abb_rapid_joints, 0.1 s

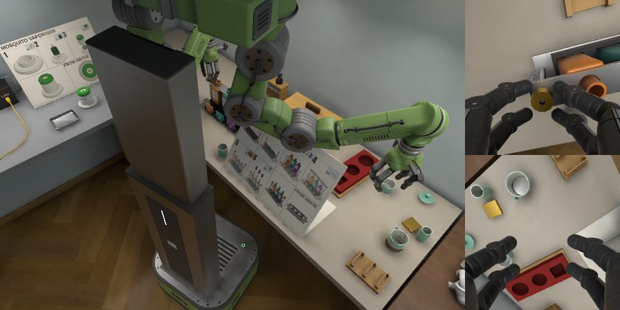R joints 69 -13 66 63 113 156 -86, 228 -579 236, 0 0 -100, -65 76 0, 56, tips 18 -36 146, 18 36 147, -18 36 147, -18 -36 146. L joints 11 5 7 104 111 158 160, 451 269 153, 0 0 -100, -51 -86 0, 22, tips 18 19 147, 18 -19 146, -18 -19 146, -18 19 146. Torso joints 839. Base. Camera -528 -538 1039, 54 38 -75, 57 -82 -1
T_ROB_R: MoveAbsJ [69.1,-13.2,66.1,62.8,113.4,155.8,-86.4], vmax, fine, tool0;
T_ROB_R: g_MoveTo 56.1;
T_ROB_R: Set_thumb [18.3,-36.0,146.3];
T_ROB_R: Set_index [18.4,36.1,146.6];
T_ROB_R: Set_middle [-18.4,36.0,146.5];
T_ROB_R: Set_ring [-18.4,-35.8,146.4];
T_ROB_L: MoveAbsJ [10.8,5.4,7.4,103.7,110.8,158.2,159.6], vmax, fine, tool0;
T_ROB_L: g_MoveTo 22.2;
T_ROB_L: Set_thumb [18.3,18.9,146.8];
T_ROB_L: Set_index [18.4,-19.3,146.5];
T_ROB_L: Set_middle [-18.4,-19.1,146.3];
T_ROB_L: Set_ring [-18.4,19.1,146.5];
Set_torso [839.3];
Set_base [0.0,0.0,0.0];

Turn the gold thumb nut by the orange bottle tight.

T_ROB_R: g_MoveTo 56.9;
T_ROB_R: Set_thumb [18.3,-36.5,146.2];
T_ROB_R: Set_index [18.4,36.4,146.6];
T_ROB_R: Set_middle [-18.4,36.3,146.6];
T_ROB_R: Set_ring [-18.4,-36.6,146.4];
T_ROB_L: MoveAbsJ [10.7,5.4,7.3,103.7,110.8,158.2,160.3], vmax, fine, tool0;
T_ROB_L: Set_thumb [18.5,19.5,146.4];
T_ROB_L: Set_index [18.4,-19.2,146.5];
T_ROB_L: Set_middle [-18.4,-19.1,146.2];
T_ROB_L: Set_ring [-18.4,19.1,146.4];
